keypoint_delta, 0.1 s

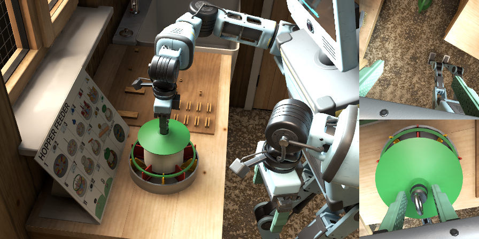R -17 884 958, 0 100 -1, 10 1 99, 41. L 201 684 521, 0 100 0, -15 0 99, 110. Base. Camera 1082, 2 67 74, 100 -4 0

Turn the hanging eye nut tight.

R500500500529500504470500496 L500500500
